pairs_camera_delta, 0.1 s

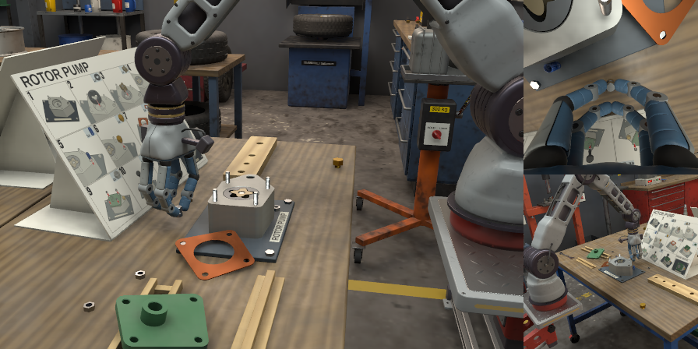R -158 52 921, -2 94 35, -50 29 -81, 8, tips 18 -12 146, 18 12 146, -18 7 143, -18 -5 143. Base. Camera 405, 1 -94 -34

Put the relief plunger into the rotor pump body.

position x=+26 y=-46 z=+1 rotation rx=+0.0 ry=+2.2 rz=+0.8 grip=-8 thumb thumb_x=+0 thumb_y=+11 thumb_z=-5 index index_x=+0 index_y=-16 index_z=-7 middle middle_x=+0 middle_y=-10 middle_z=-5 ring ring_x=+0 ring_y=+10 ring_z=-5
